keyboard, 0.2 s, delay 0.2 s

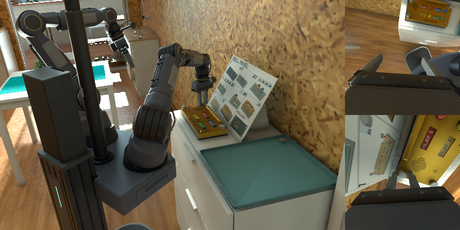R 116 629 1468, 1 100 0, -78 0 -62, 31. L -226 370 1388, 29 95 10, 32 0 -95, 110. Base. Camera 1493, -3 43 90, 100 7 0

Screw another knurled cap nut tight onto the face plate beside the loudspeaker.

R> q24
